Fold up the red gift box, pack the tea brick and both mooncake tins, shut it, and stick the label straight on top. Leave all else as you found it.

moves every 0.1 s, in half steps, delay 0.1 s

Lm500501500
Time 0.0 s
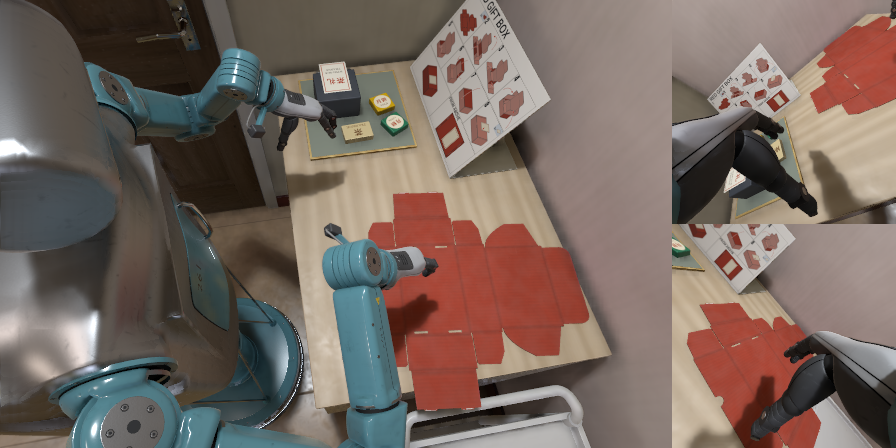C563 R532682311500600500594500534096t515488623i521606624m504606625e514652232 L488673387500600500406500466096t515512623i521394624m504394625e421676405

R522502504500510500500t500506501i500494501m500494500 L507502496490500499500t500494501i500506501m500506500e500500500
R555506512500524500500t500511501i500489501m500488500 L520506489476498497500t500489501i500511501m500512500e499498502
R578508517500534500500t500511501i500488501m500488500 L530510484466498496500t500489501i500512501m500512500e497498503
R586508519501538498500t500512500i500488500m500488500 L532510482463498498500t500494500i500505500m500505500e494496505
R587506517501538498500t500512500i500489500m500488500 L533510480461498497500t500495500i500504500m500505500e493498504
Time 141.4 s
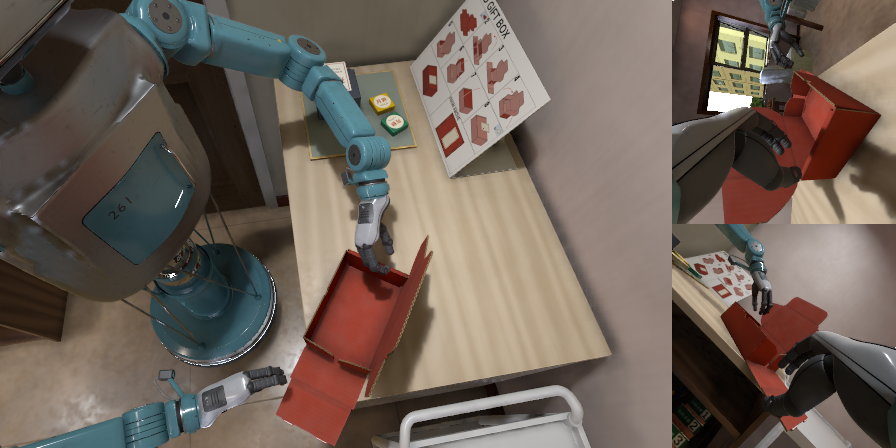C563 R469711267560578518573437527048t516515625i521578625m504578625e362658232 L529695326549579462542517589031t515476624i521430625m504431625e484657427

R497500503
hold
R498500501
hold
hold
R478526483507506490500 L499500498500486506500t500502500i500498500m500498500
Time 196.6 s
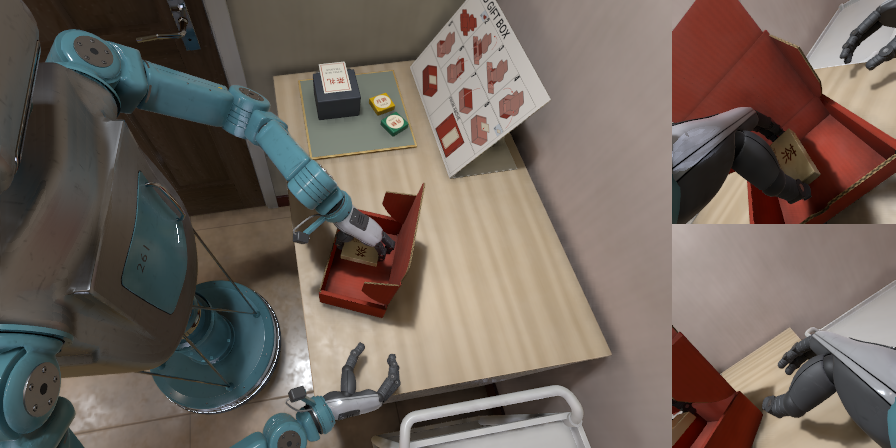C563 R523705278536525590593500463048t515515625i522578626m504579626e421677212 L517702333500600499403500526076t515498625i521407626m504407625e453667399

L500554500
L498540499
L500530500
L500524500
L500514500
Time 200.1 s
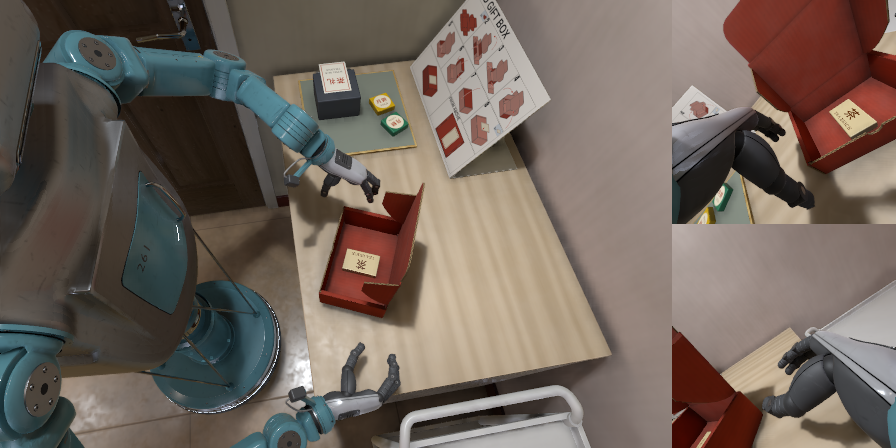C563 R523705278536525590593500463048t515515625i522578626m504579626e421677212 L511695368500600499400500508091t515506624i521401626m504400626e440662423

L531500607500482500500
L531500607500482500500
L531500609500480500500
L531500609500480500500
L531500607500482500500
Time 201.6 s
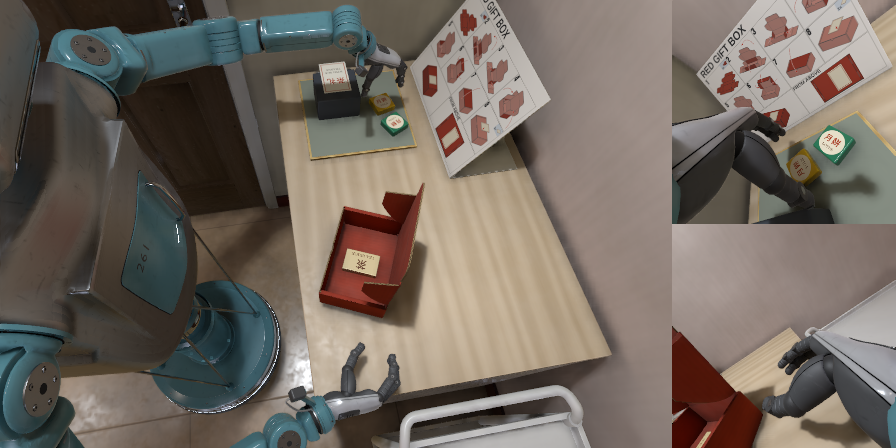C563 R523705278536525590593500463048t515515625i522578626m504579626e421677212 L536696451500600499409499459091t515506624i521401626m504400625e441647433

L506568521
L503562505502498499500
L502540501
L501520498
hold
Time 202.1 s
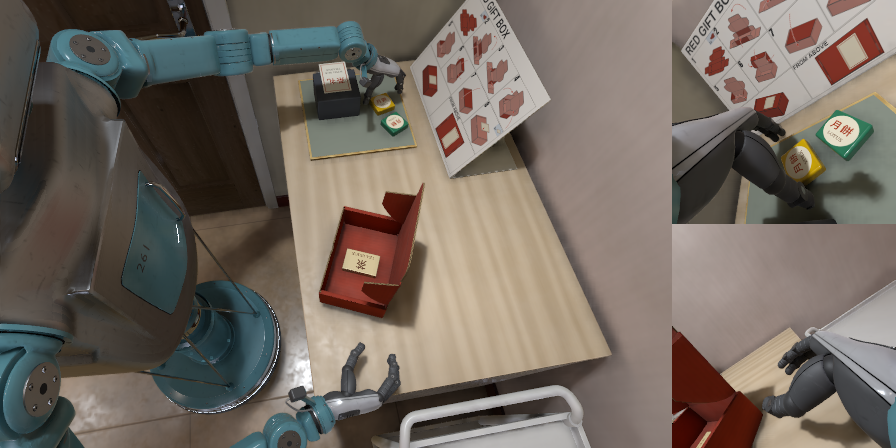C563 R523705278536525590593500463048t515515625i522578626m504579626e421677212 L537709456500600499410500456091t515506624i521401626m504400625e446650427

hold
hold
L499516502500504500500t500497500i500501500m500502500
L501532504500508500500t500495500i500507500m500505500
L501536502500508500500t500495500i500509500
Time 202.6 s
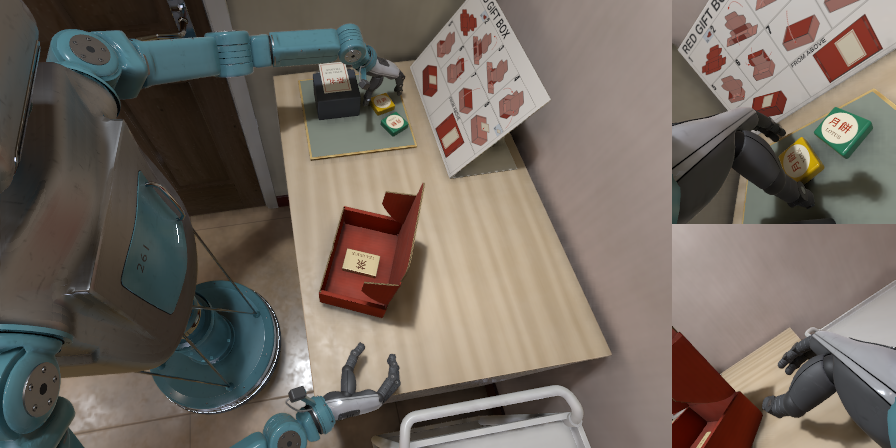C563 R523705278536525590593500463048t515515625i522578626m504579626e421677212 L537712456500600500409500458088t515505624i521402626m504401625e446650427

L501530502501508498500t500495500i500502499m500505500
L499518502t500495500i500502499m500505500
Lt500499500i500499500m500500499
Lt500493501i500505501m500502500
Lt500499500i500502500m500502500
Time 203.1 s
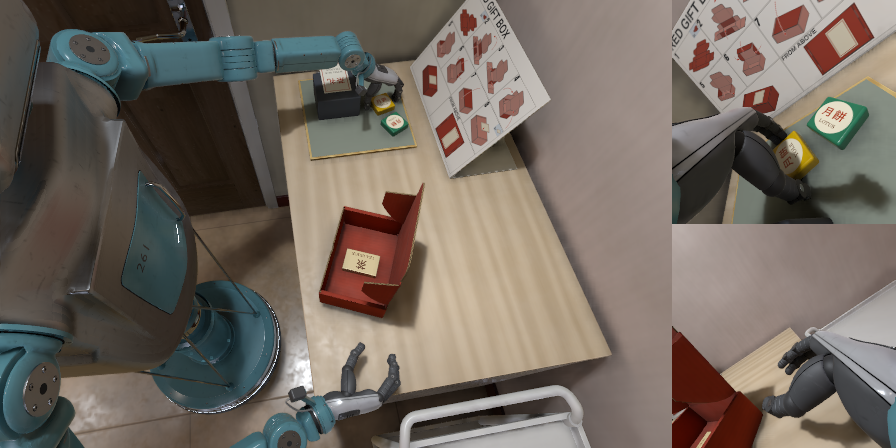C563 R523705278536525590593500463048t515515625i522578626m504579626e421677212 L537717456501600500407501462076t515498624i521408625m504407625e449651424

Lt500496500i500503500
Lm500504500
Lt500493500i500507500m500509500
Lt500490500i500511500m500512500
Lt500490500i500510500m500510500
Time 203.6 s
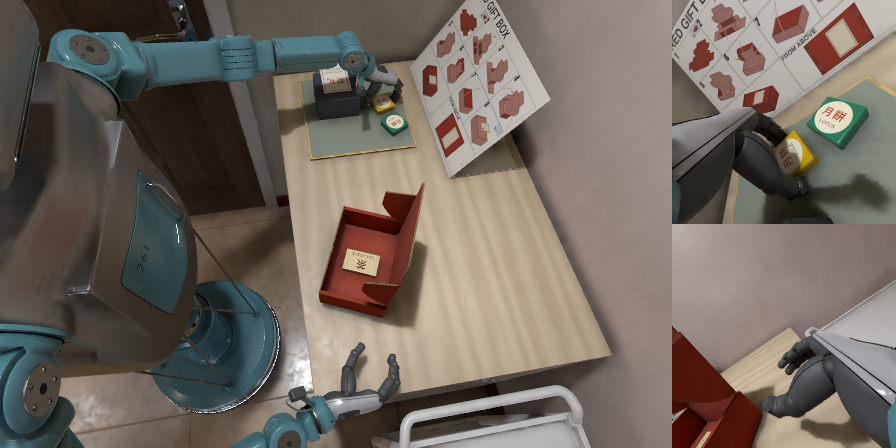C563 R523705278536525590593500463048t515515625i522578626m504579626e421677212 L537717456501600500407500462062t515492625i521415626m504415625e449651424

Lt500496500i500501500m500501500
Lt501491499i500503499m500500499
Lt501484498i500507499m500502499
Lt501486498m500504499
Lt500485498i500512499m500508499
hold
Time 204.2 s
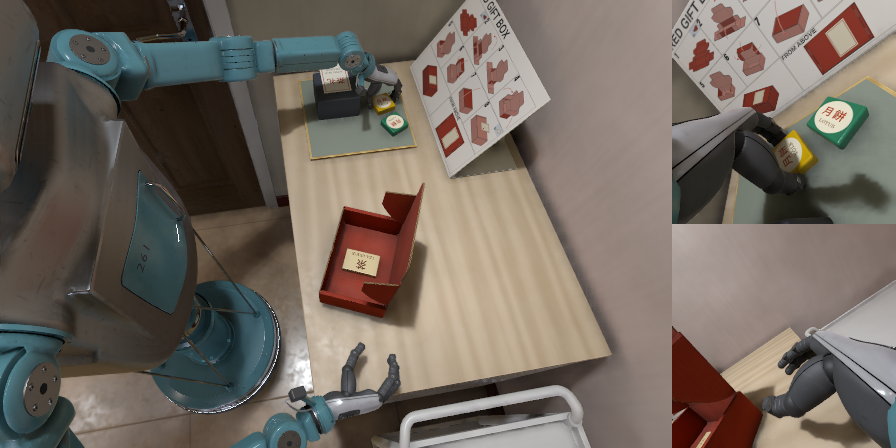C563 R523705278536525590593500463048t515515625i522578626m504579626e421677212 L537717457501600500407500462053t515486624i521418625m504418625e449651424

hold
Lt501484498
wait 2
L501490498
L501474498
L500454500
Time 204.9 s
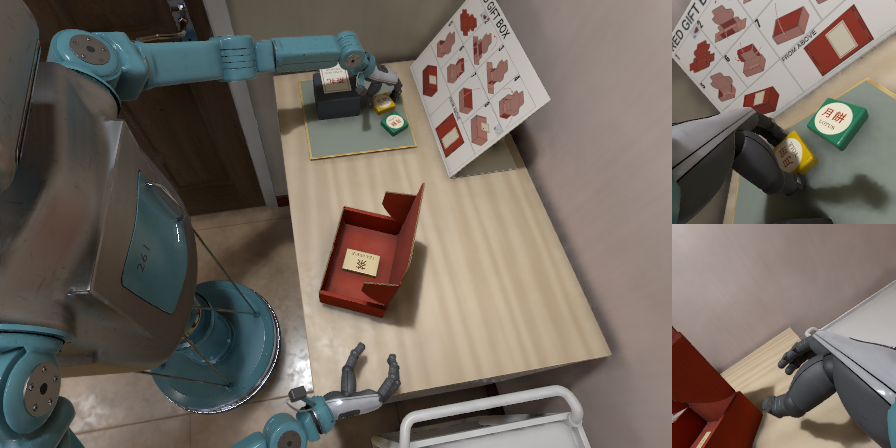C563 R523705278536525590593500463048t515515625i522578626m504579626e421677212 L537715456501600500407500462053t515487624i521419625m504419625e449651424

L499436502e483478530
L495424488500502500500
L489418466499504502500
L481432438499508502500
L475460414500512500500
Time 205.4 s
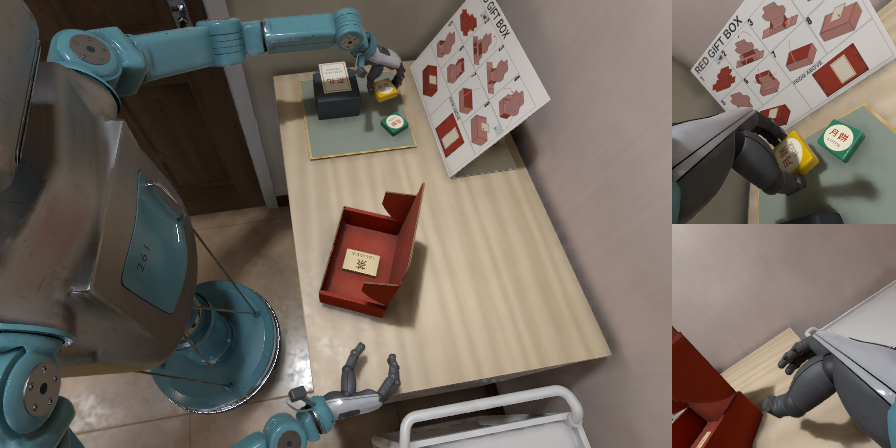C563 R523705278536525590593500463048t515515625i522578626m504579626e421677212 L536698452500600500407500464053t515487624i521419625m504419625e442647432

L470486395500516500500
L468498389499516502500
L468500389498516501500
L468502389498516499500
L469502391498516499500
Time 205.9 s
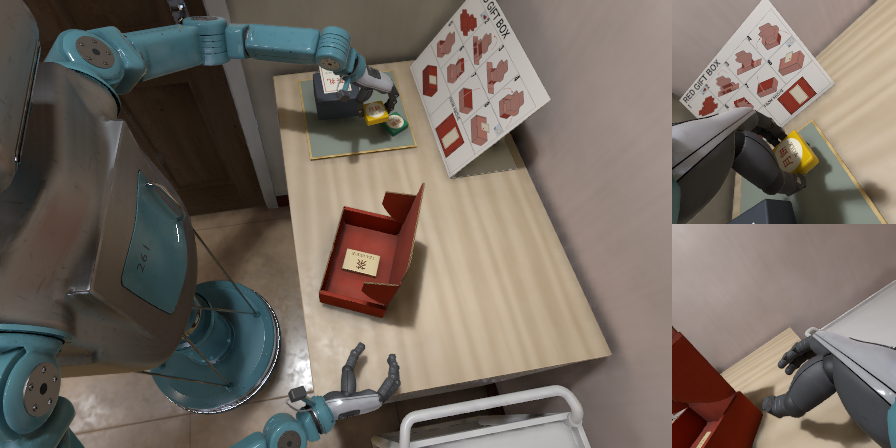C563 R523705278536525590593500463048t515515625i522578626m504579626e421677212 L528694425500600500403500477053t515487624i521419625m504419625e433650436

L469500391499516502500e499512496
L470500389499516502500e507512492
L470498389500516500500
L467500390498516499500
L467500390498516501500
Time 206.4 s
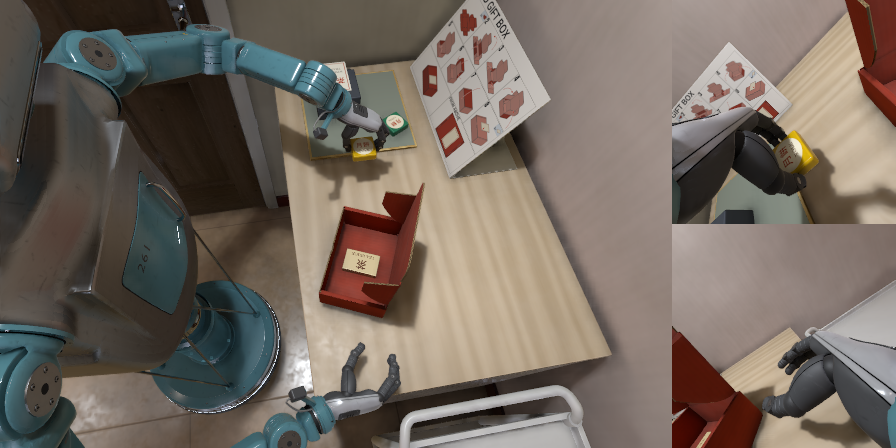C563 R523705278536525590593500463048t515515625i522578626m504579626e421677212 L519695396501600501400501491053t515487624i521419625m504419625e433654434

L469500391499516502500
L470500389500516500500
L470500389500514500500
L472500390499514502500
L480498390499516502500e539520445
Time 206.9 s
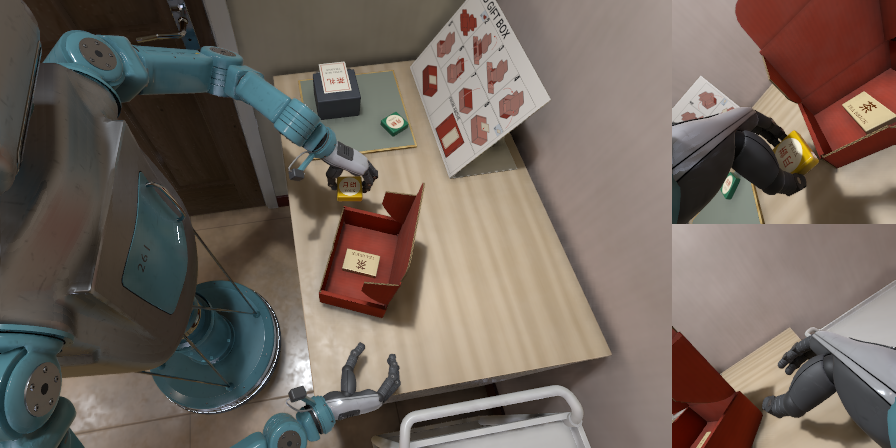C563 R523705278536525590593500463048t515515625i522578626m504579626e421677212 L511695368500600500400500504053t515487624i521419625m504419625e439661425

L489500388500516500500e543516438
L501500388500516500500
L510500386498514499500
L515498390498514499500
L516498396500514500500
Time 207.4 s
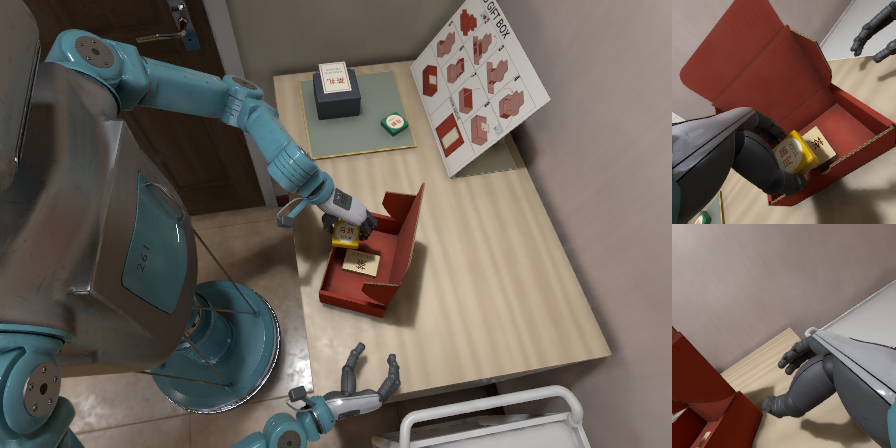C563 R523705278536525590593500463048t515515625i522578626m504579626e421677212 L510695339500600500402500518053t515487624i521419625m504419625e450666407

L514500410500512500500
L511500426498510499500
L506500452498506499500
L502498478
hold
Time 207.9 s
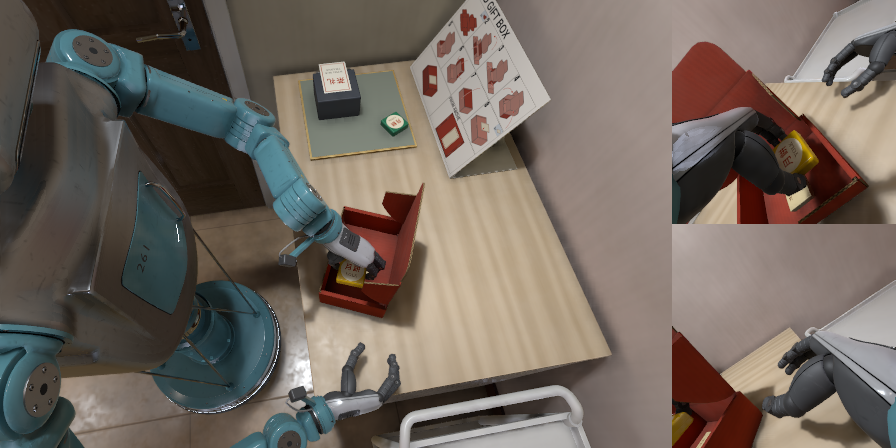C563 R523705278536525590593500463048t515515625i522578626m504579626e421677212 L512695320500600500403500526053t515487624i521419625m504419625e457666390

hold
L509538498e496506501
L516576496e487516496
L511588497e481522494
L505572497e483520495
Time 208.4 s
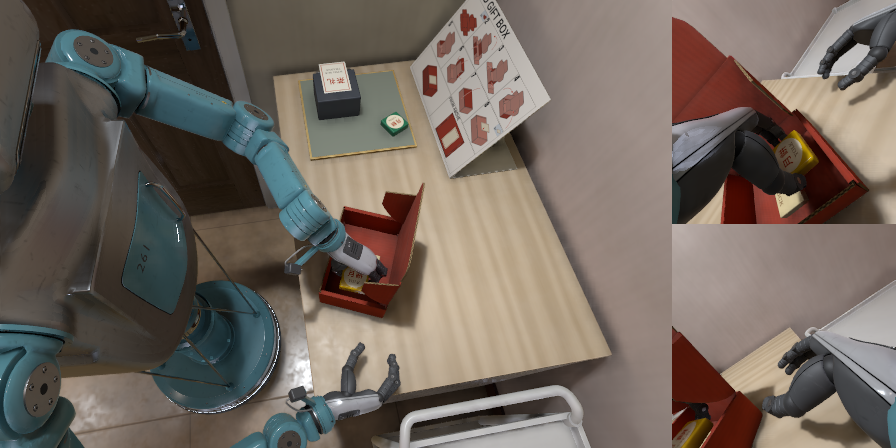C563 R523705278536525590593500463048t515515625i522578626m504579626e421677212 L514705319500600500403500526053t515487624i521419625m504419625e456667389

L501554498
L500540500
L500530500
L500524500
L498514499
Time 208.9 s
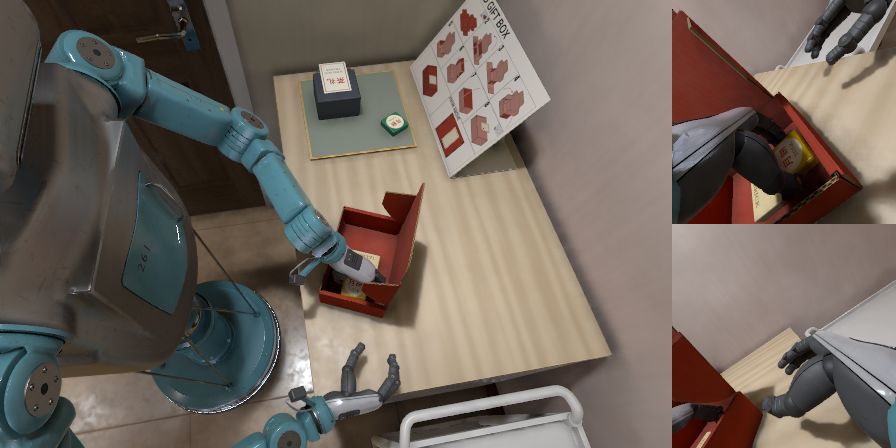C563 R523705278536525590593500463048t515515625i522578626m504579626e421677212 L514717319500600500403500526053t515487624i521419625m504419625e453671388

hold
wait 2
Lt501492500i499506500m500503500
Lt499500500i500501500m500501500
Lt500501500i500499500m500499500
L500500500t500501500i500498500m500498500
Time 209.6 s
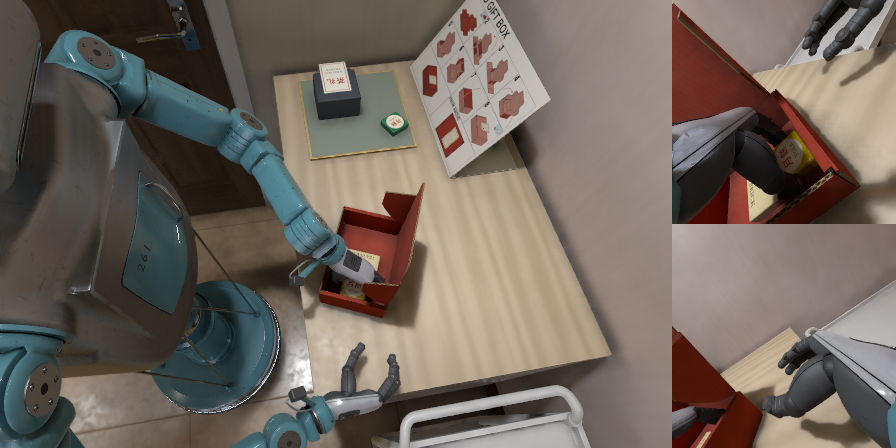C563 R523705278536525590593500463048t515515625i522578626m504579626e421677212 L514718319500600499403500526055t515489625i521418626m504419625e452672388

Lt500501500i500497500m500497500
Lt500502500i500497500m500497500
Lt500508500i500492500m500492500
Li500494500
hold
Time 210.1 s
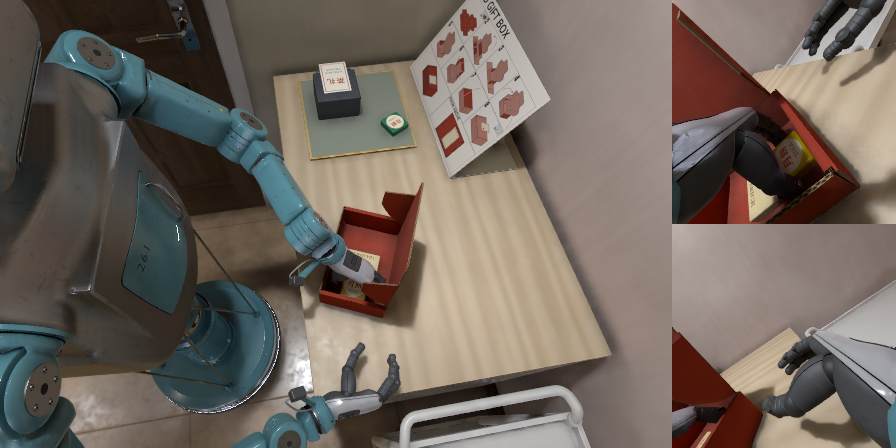C563 R523705278536525590593500463048t515515625i522578626m504579626e421677212 L514718319500600499403500526066t515494625i521412626m504412625e452672388

hold
hold
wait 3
L500484500
L500456500
L499426502
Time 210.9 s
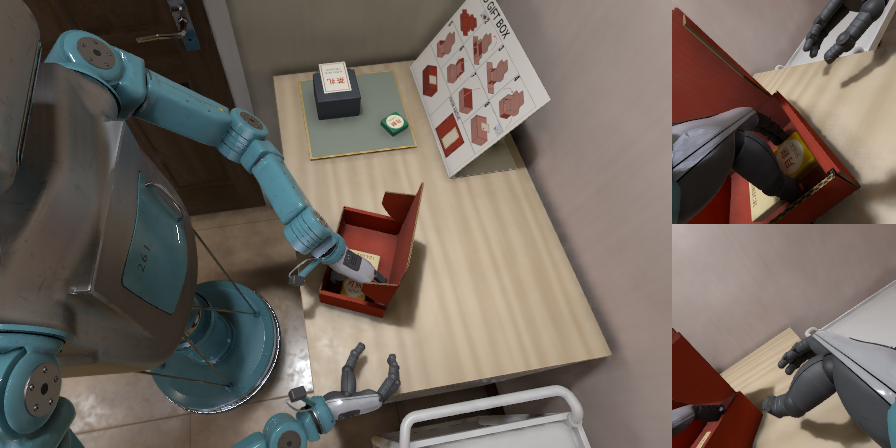C563 R523705278536525590593500463048t515515625i522578626m504579626e421677212 L514716319500600500403500526073t515497625i521410626m504409625e452672388

L494408507
L488410526502496501500e517474526
L481432557502490501500e503480547
L482458584500484500500e485490564
L481484601500482500500
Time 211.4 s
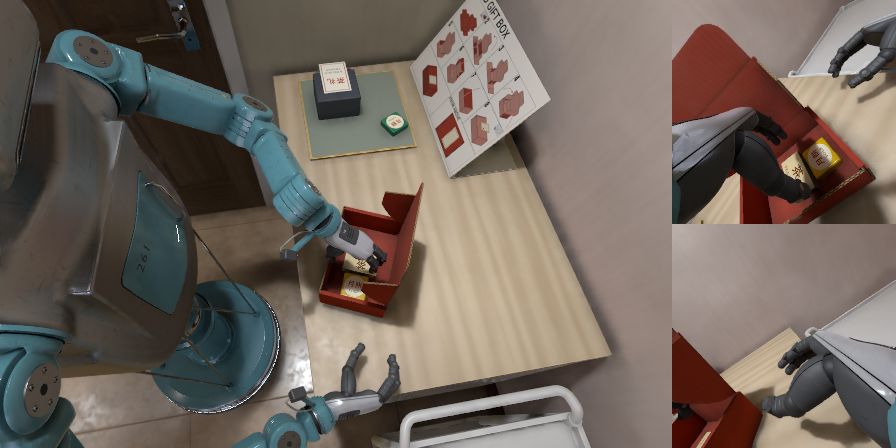C563 R523705278536525590593500463048t515515625i522578626m504579626e421677212 L512696327501600500402501522073t515497625i521410626m504409625e456666394

L483498608499480502500
L486500611501478502500
L495500609502476501500
L506500608500476500500
L521500606500478500500e471478556
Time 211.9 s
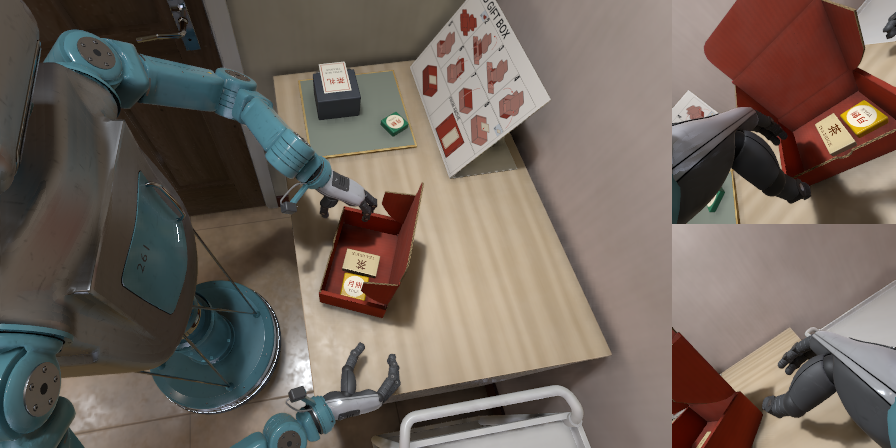C563 R523705278536525590593500463048t515515625i522578626m504579626e421677212 L509695355500600500400500502073t515497625i521410626m504409625e446666413

L534500604500478500500e480474546
L543500602502476501500
L546500601502476501500
L546500599500478500500
L546500601500478500500
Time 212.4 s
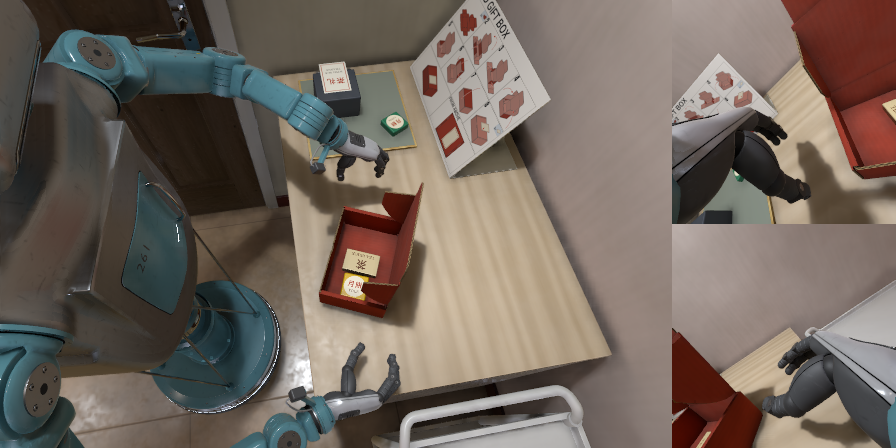C563 R523705278536525590593500463048t515515625i522578626m504579626e421677212 L519695382500600500402500482073t515497625i521410626m504409625e441661424

L546500601500476500500
L546498601501476498500
L546498599501476498500
L546500599500478500500
L546498601500478500500e521476500
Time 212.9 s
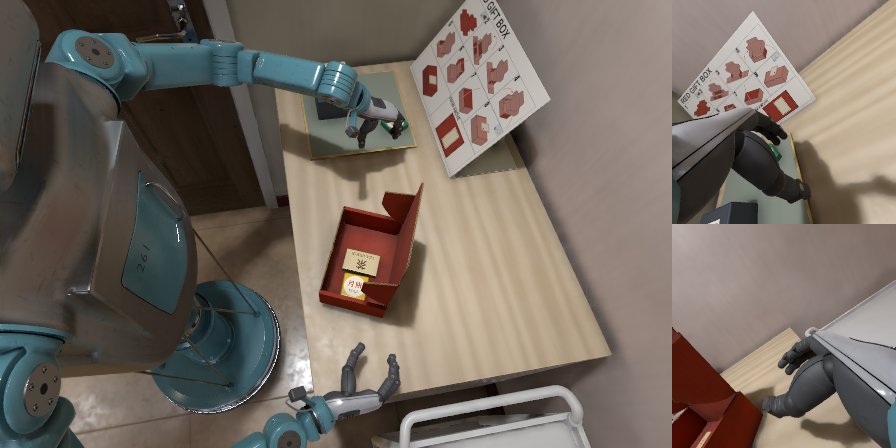C563 R523705278536525590593500463048t515515625i522578626m504579626e421677212 L531694408500600499408500461073t515497625i521410626m504409625e441656427

L544500600502476499500e526476497
L544504598502476499500
L545512595502478499500
L538528578501482498500
L522556546501490498500
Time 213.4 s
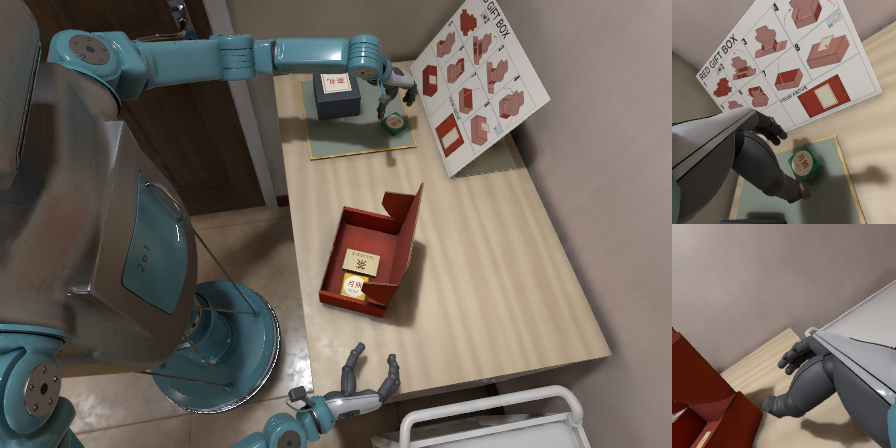C563 R523705278536525590593500463048t515515625i522578626m504579626e421677212 L543696433500600500417500444073t515497625i521410626m504409625e449651425

L509568519502496501500
L503560505
L501540498
L499520498501500498500
hold
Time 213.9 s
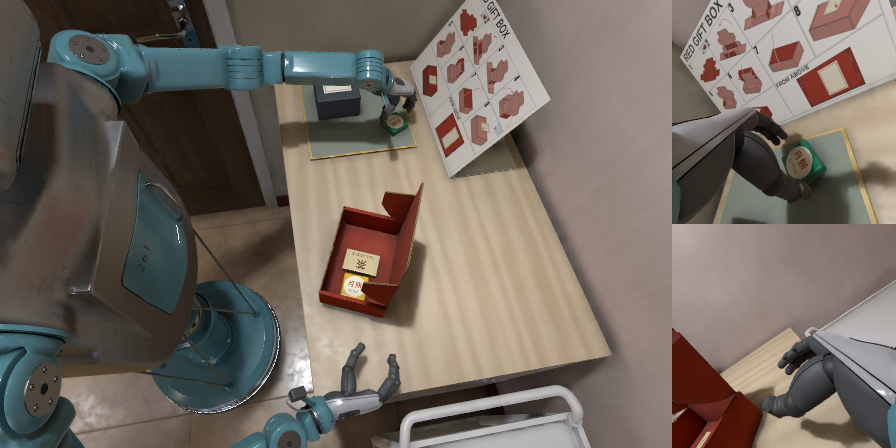C563 R523705278536525590593500463048t515515625i522578626m504579626e421677212 L545709437500600500419500441073t515497625i521410626m504409625e453652419

hold
hold
L502516501
L502532501500502500500
L502538501
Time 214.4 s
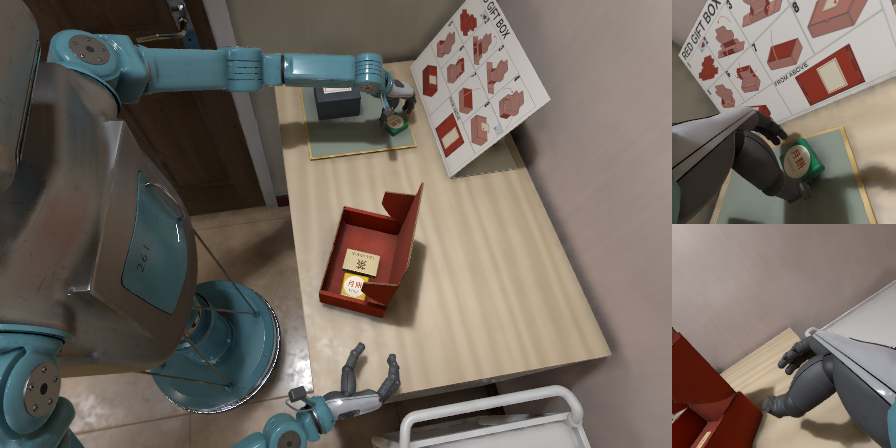C563 R523705278536525590593500463048t515515625i522578626m504579626e421677212 L545711437500600500419500441073t515497625i521410626m504409625e453653418

L502532501500502500500
L502518501
hold
L500500500
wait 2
Lt500496500i500505500m500506500
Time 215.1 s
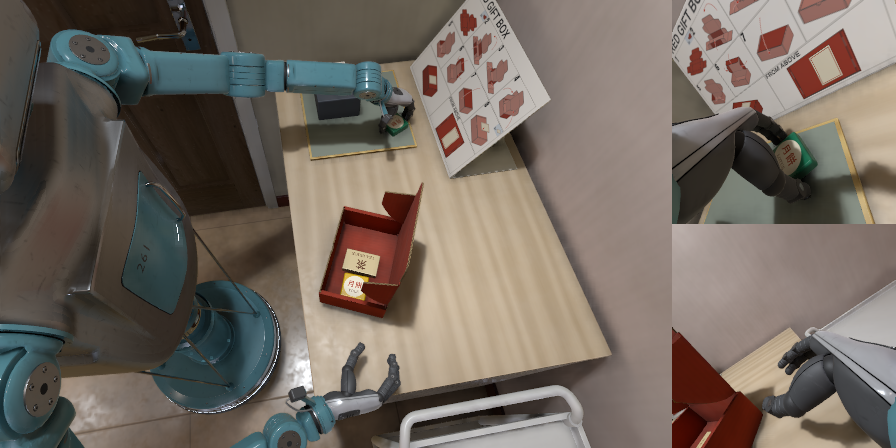C563 R523705278536525590593500463048t515515625i522578626m504579626e421677212 L545717437500600500418500442073t515497625i521410626m504409625e454654416

Lt500490500i500510500m500511500
Lt500489500i500511500m500512500
Lt500490500i500504500m500505500
Lt500502500
Lt500496500i500503500m500501500
Lt501490499i500508499m500504499
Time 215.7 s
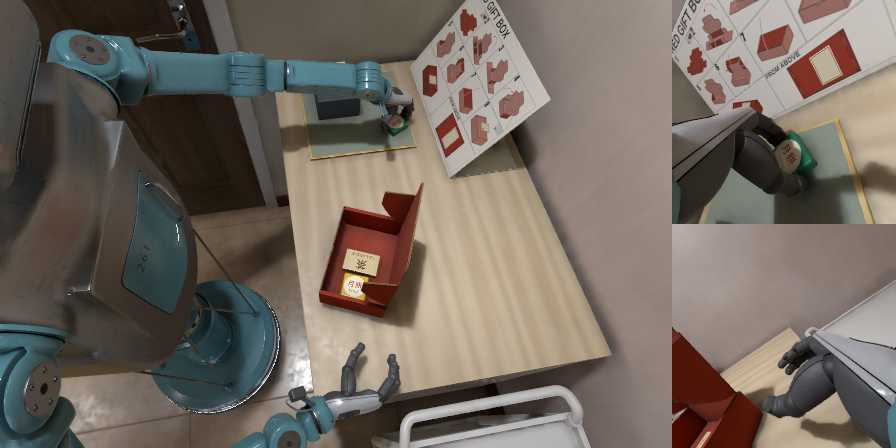C563 R523705278536525590593500463048t515515625i522578626m504579626e421677212 L545717437500600500418500442056t515490625i521419626m504419626e454654416

Lt501484498i500511499m500506499
hold
Lt501484498i499512499m500508499
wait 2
Lm500506499
hold
L500490500
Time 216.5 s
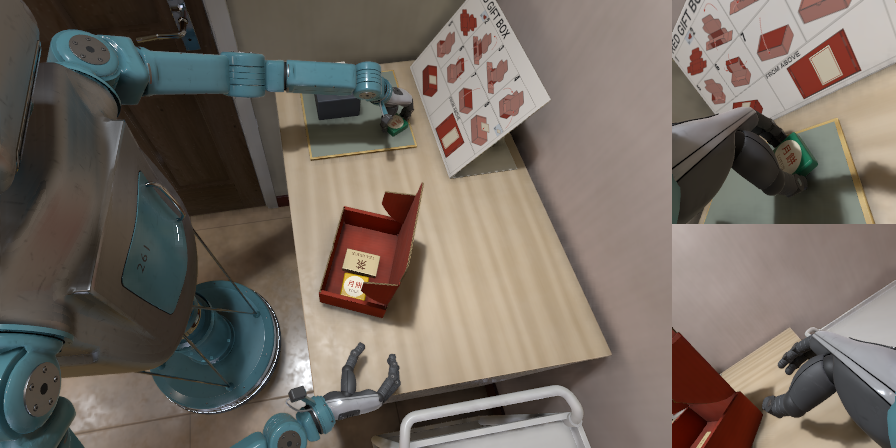C563 R523705278536525590593500463048t515515625i522578626m504579626e421677212 L545717437500600500418500442053t515489624i521421626m504421625e454654416

L500472500
L500452500
L500436500t500484499i500510499
L495424488500504500500
L484416468500510500500e476484539
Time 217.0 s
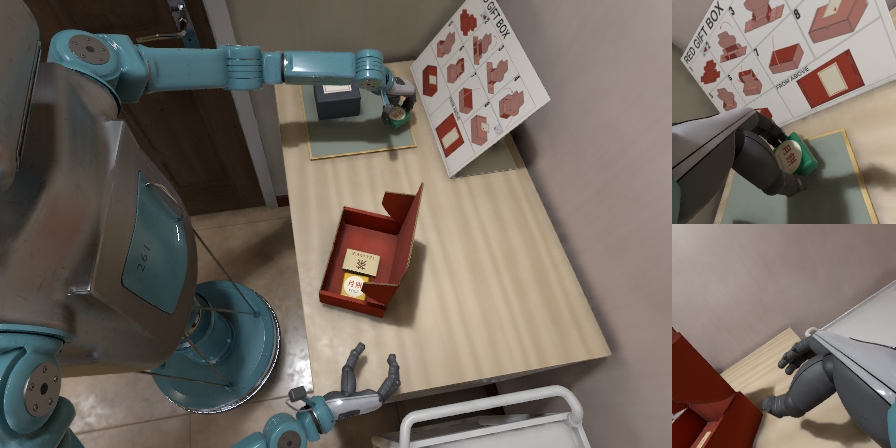C563 R523705278536525590593500463048t515515625i522578626m504579626e421677212 L545706437500600500418500442053t515489625i521421626m504421625e453653419

L469432443499518502500e465492540
L457462419499524502500e459506534
L449488402499528502500
L447500395499530502500
L447502395499530502500
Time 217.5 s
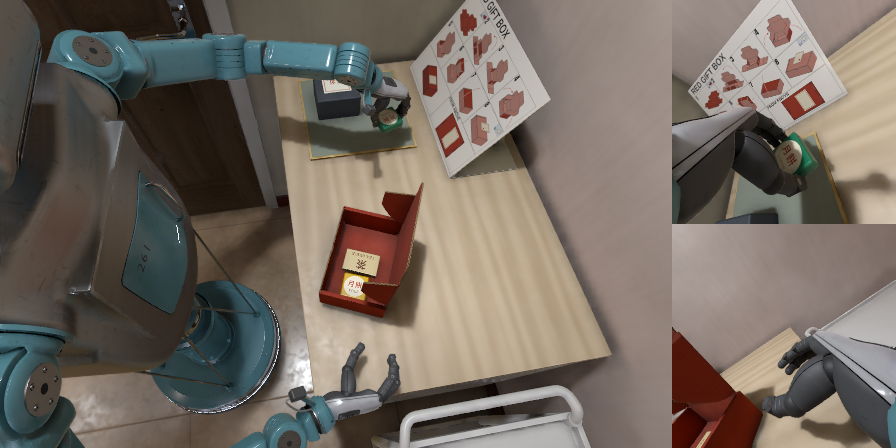C563 R523705278536525590593500463048t515515625i522578626m504579626e421677212 L536694419500600501409500459053t515489625i521421626m504421625e444653428

L447502395498532501500
L449502396498532499500
L449502397500530500500
L447502395499530502500
L447502395498530501500e498510493
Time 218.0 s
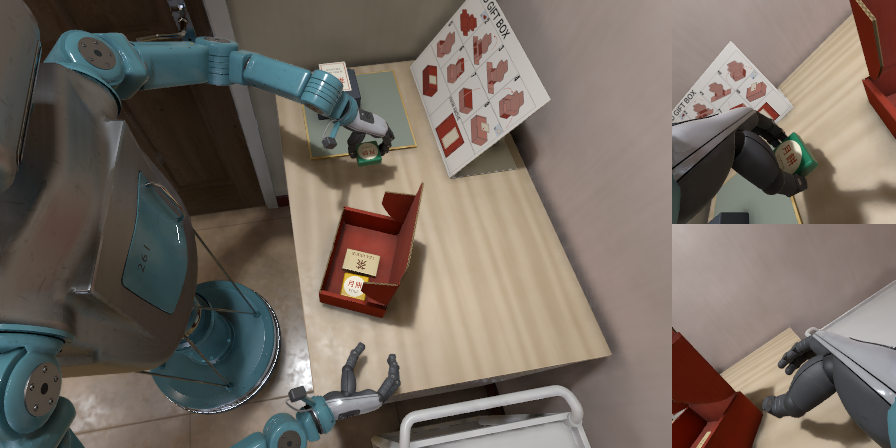C563 R523705278536525590593500463048t515515625i522578626m504579626e421677212 L522694392501600501401501485053t515489625i521421626m504421625e438657429

L449500397498530501500
L449500397499530502500
L456500395499530502500
L469500393500530500500
L498500401500526500500
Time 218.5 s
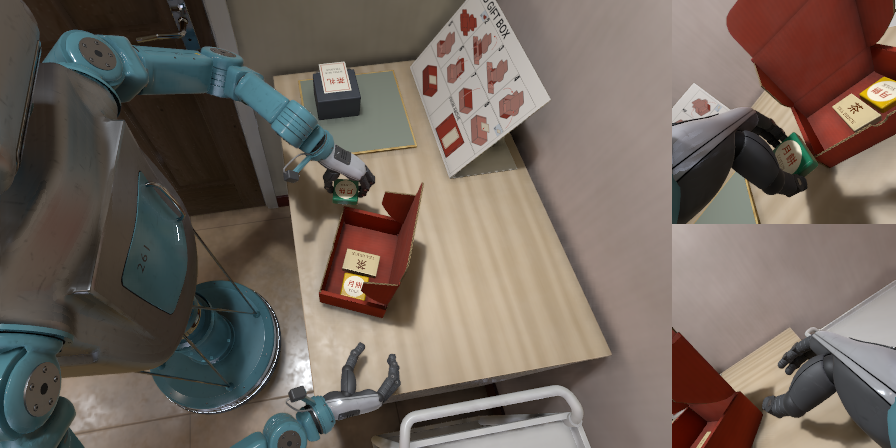C563 R523705278536525590593500463048t515515625i522578626m504579626e421677212 L509695365500600500401500512053t515489625i521421626m504421625e439661425

L535500416498520501500
L558498438498514501500
L559498455500508500500
L541500473500504500500
L520500487
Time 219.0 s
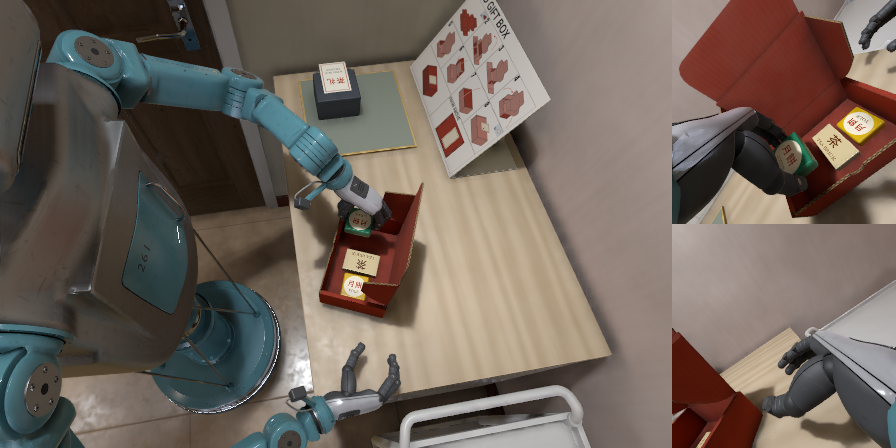C563 R523705278536525590593500463048t515515625i522578626m504579626e421677212 L518695347499600500403499526053t515489625i521421626m504421625e450663411

hold
hold
L499498502501500498500t499484498
hold
hold
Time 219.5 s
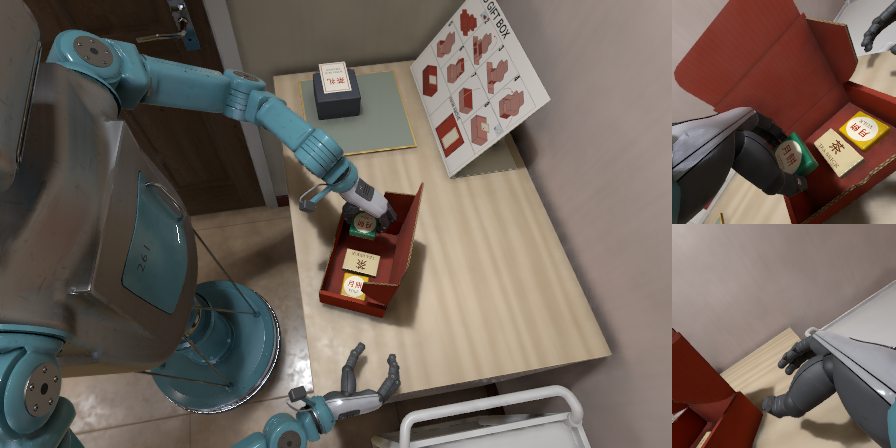C563 R523705278536525590593500463048t515515625i522578626m504579626e421677212 L520694346500600500404500526053t514489625i521421626m504421625e452663409

L508540502
L516578503t501485499i500509499
L512588501
L506572500e488516492
L500554500t502485498m501505499
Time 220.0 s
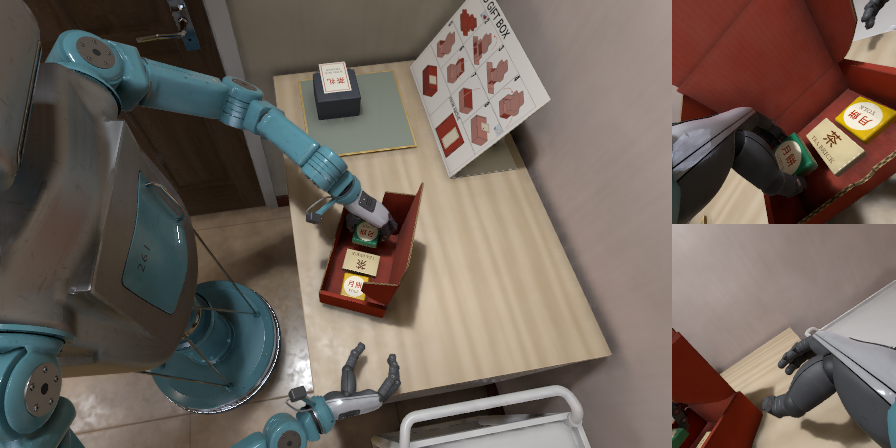C563 R523705278536525590593500463048t515515625i522578626m504579626e421677212 L522709347500600500404500526053t514489625i521421626m504421625e449667407

L500538500
L500530500
L500524500
L500514500
L500504500
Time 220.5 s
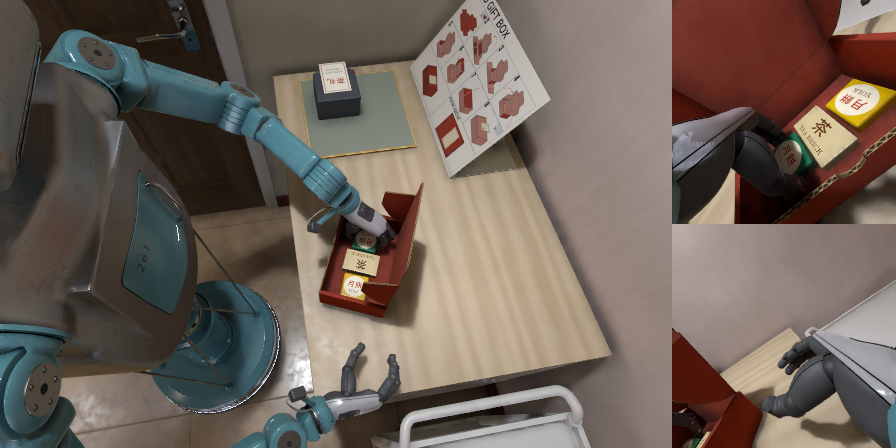C563 R523705278536525590593500463048t515515625i522578626m504579626e421677212 L522718347500600500404500526053t514489624i521421626m504421625e447669406

L500500500
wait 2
Rt505502500i500504500
Rt530517498i501522498m500512502
Rt550540485i503541490m500535500
Rt548560468i504554476m500557489
Rt520568456m500559477
